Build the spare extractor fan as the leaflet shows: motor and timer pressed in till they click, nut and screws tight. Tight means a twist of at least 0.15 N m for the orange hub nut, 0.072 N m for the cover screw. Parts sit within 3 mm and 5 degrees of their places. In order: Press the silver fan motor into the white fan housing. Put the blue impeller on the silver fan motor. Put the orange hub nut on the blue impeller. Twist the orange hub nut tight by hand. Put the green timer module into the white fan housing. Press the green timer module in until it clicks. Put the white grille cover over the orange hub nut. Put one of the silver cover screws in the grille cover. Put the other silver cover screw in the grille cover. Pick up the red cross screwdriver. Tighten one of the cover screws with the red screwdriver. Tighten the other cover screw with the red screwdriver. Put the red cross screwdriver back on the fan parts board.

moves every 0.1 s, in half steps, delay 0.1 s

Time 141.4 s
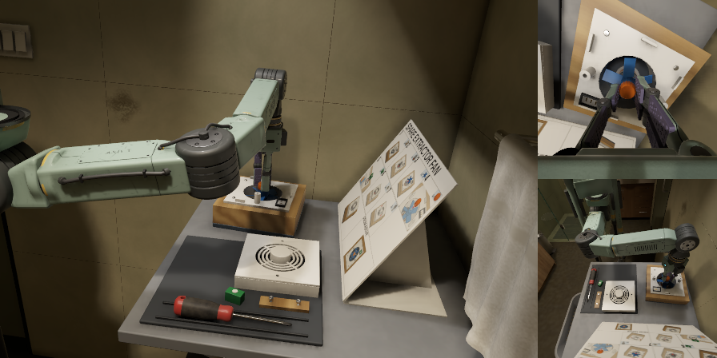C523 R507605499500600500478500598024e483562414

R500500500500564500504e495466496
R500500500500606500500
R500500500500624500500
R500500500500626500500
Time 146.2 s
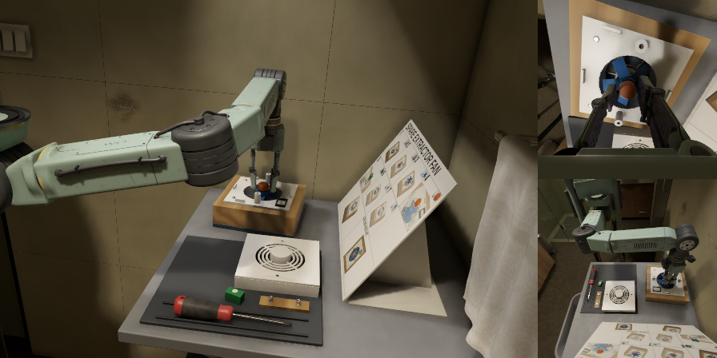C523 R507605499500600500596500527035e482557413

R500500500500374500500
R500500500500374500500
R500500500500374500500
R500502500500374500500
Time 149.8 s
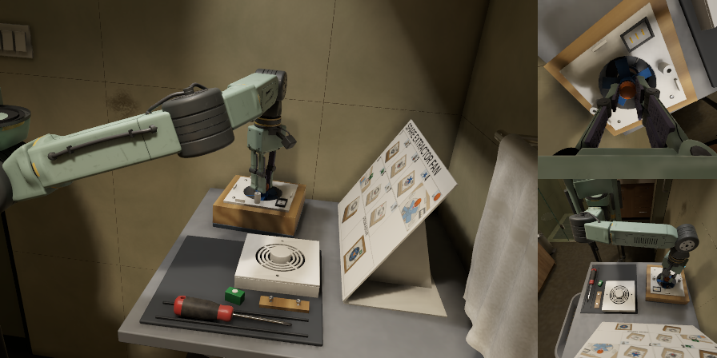C523 R507605499500600500424500435024e479544413

R501500498500604500500
R500500500500562500500
R500500500500522500500
hold
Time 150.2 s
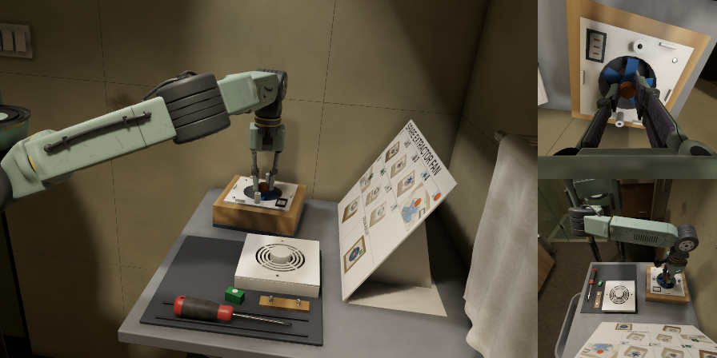C523 R507605499500600500400500500024e477539414

hold
R500500500500500500511
hold
hold
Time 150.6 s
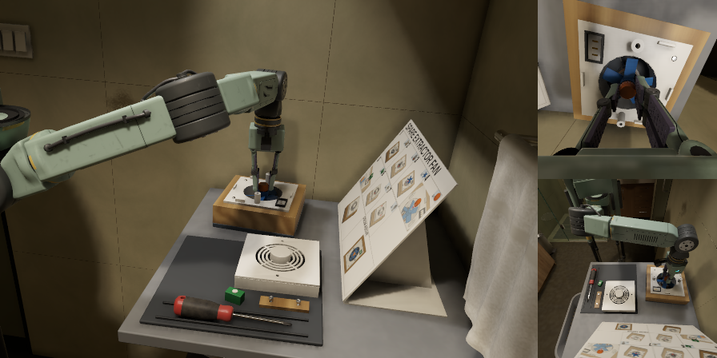C523 R507605499500600500400500502025e477539414

hold
R500500500500480500500
R500498500500434500500
R500498500500394500500
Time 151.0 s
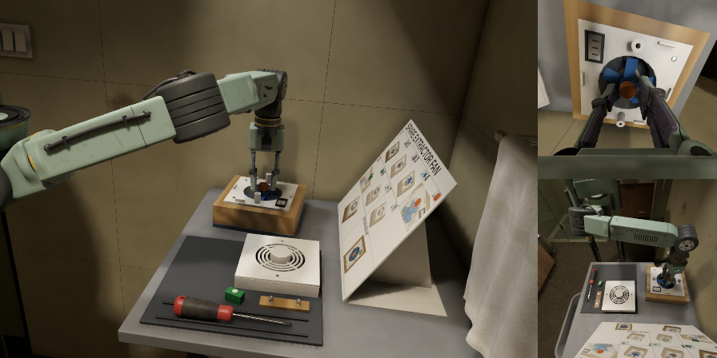C523 R507605499500600500400500497035e477540414

R500500500500380500500
R500502500500376500500
R500500500500372500500
R500500500500374500500
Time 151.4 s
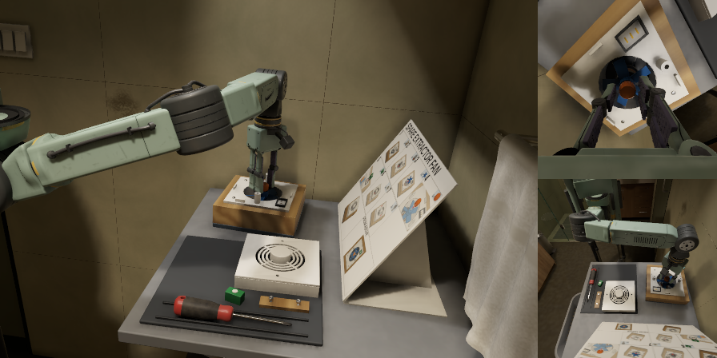C523 R507605499500600500442500419035e479546413

R500500500500374500500
R499500502500374500500
R500500500500376500500
R498500499500374500500
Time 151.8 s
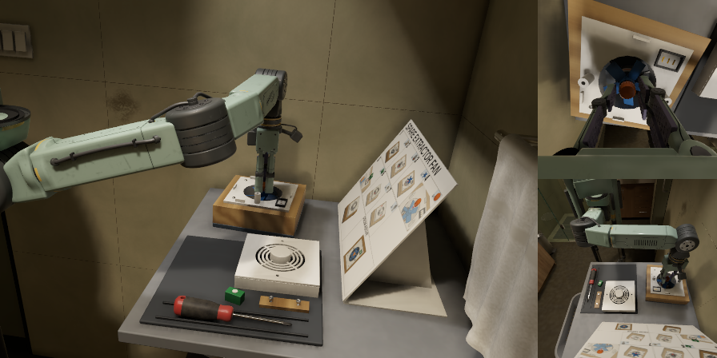C523 R507605499500600500516500401035e480549413

R500502500500372500500
R500500500500374500500
R500500500500374500500
R500500500500374500500
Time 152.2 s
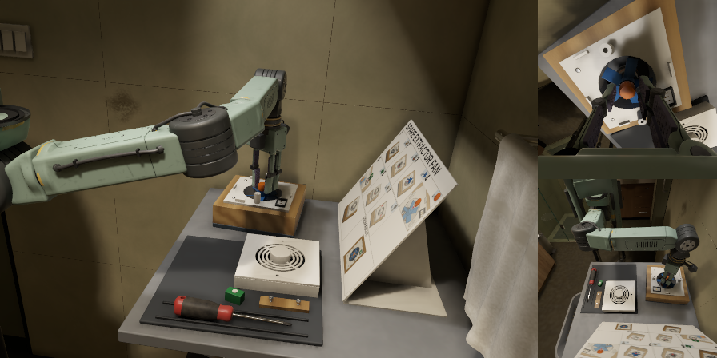C523 R507605499500600500592500460035e482554413

R500500500500374500500
R500500500500374500500e504524499
R501500498500376500500
R500502500500374500500
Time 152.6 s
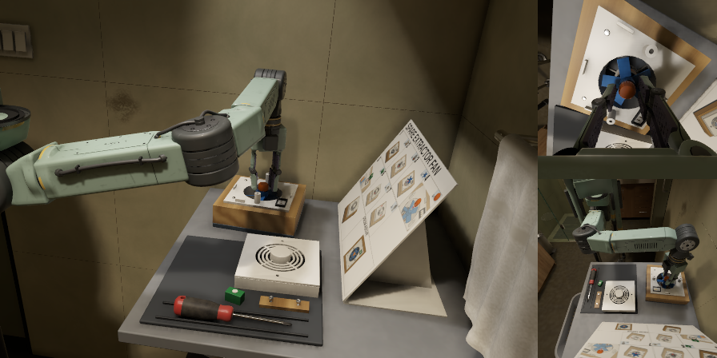C523 R507605499500600500593500537035e482557413

R500500500500374500500
R500500500500374500500
R500500500500376500500
R500500500500394500485
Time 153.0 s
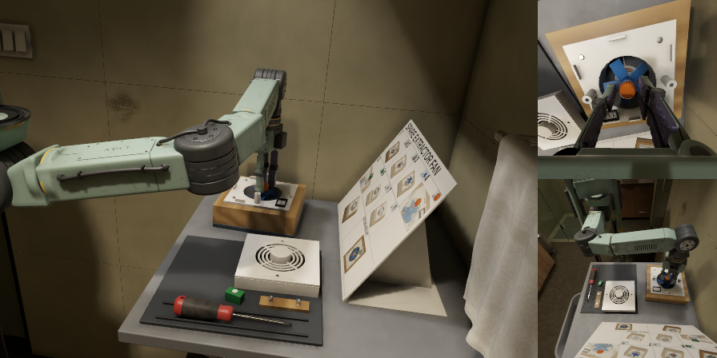C523 R507605499500600500529500596035e483560413

R500500500500436500500
hold
hold
R500500500500502500492
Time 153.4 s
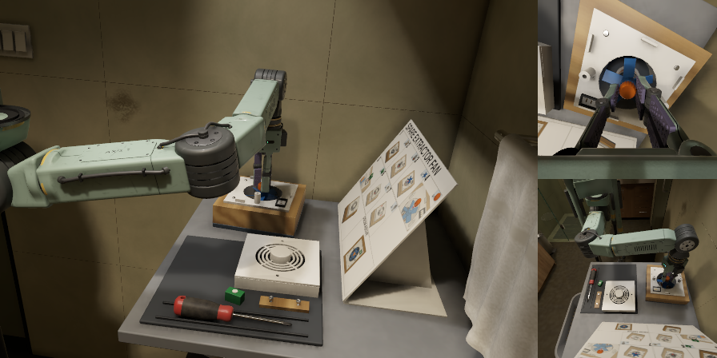C523 R507605499500600500479500598025e483561413

hold
R500500500500518500500
R500500500500564500504
R500500500500606500500
